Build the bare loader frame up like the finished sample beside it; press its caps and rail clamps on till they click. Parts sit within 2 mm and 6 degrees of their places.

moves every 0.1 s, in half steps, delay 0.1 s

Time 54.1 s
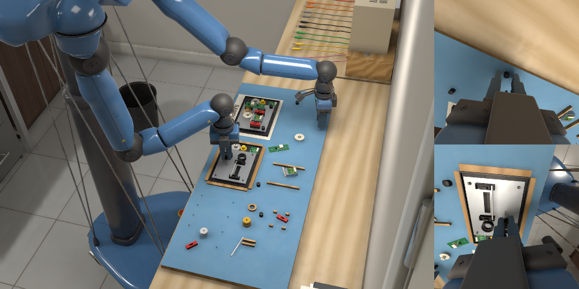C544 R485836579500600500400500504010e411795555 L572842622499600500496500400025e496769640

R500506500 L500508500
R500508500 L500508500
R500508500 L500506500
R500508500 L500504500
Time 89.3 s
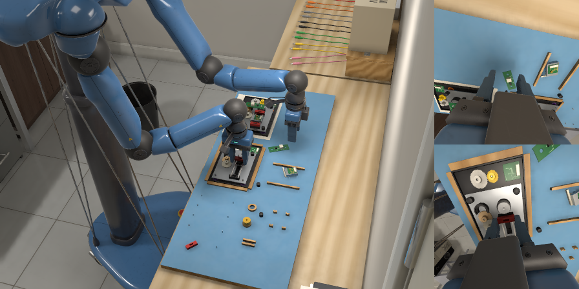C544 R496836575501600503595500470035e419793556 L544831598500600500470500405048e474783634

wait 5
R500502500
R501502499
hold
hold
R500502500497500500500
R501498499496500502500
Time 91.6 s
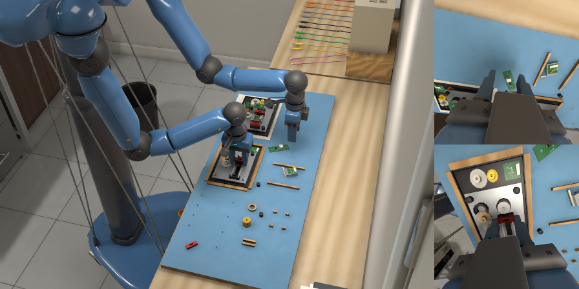C544 R496838574501600502595500470035e419793556 L544831598500600500470500405048e474783634

hold
hold
R500506500
R500512500
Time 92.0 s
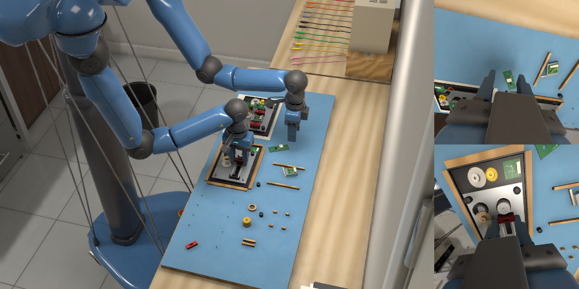C544 R496838574500600500595500470035e420793556 L544831598500600500470500405048e474783634

R500516500
R501522499
R501526499
R501530499
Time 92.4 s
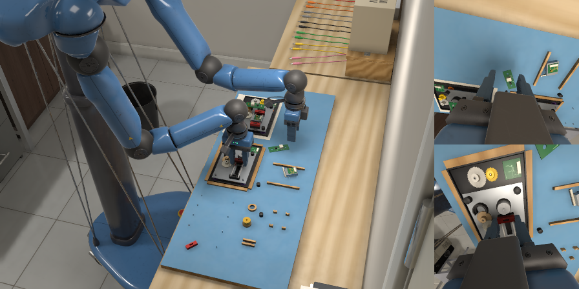C544 R496838574501600501595500470035e420793556 L544831598500600500470500405048e474783634

hold
hold
R501514499
R501506499497500500510
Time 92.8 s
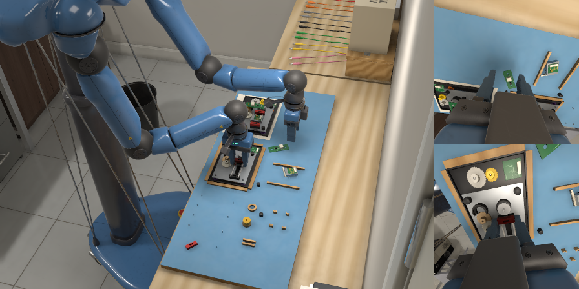C544 R496839574501600501595500470035e420793556 L544831598500600500470500405048e474783634

R501504499499500501506
hold
hold
hold
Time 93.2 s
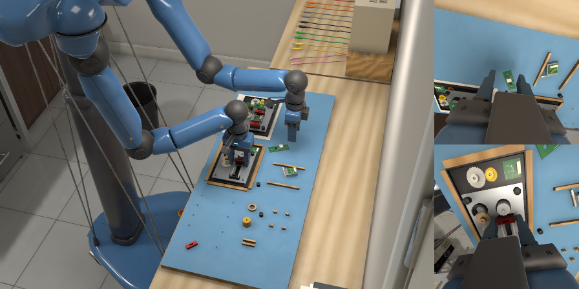C544 R496839574500600500595500470045e420793556 L544831598500600500470500405048e474783634

hold
R499496501 L499500499500502500500
R500480500499504499500 L497500489500510500500
R501466496500512500484 L496502475500522500500
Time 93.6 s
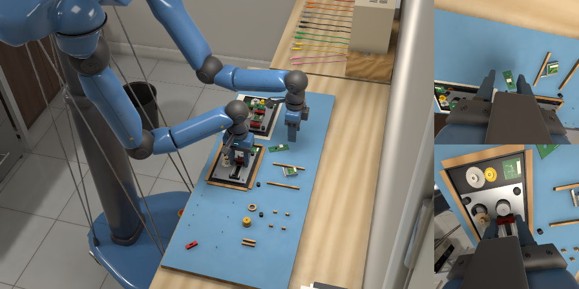C544 R496838574500600500595500469041e420793556 L544831597499600500467500406048e474783633

R507468477500534500500 L493504456500538500500
R517474451500558500500 L491506441500552500500
R532484413499570499500 L489508428500560500500
R544498381497574497500 L491510417500564500500
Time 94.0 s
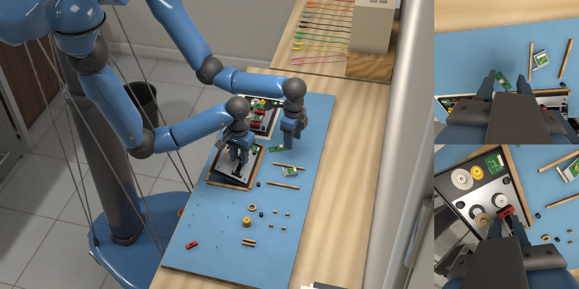C544 R497831568499600501582501442025e421793556 L542832587500600500440500420048e475781630

R543502377499576499500 L492516413500564500500
R536502385499578499500 L491516417500564500500
R532502389499578499500 L488514438500562500500
R528504391497576500500 L491512462499556499500
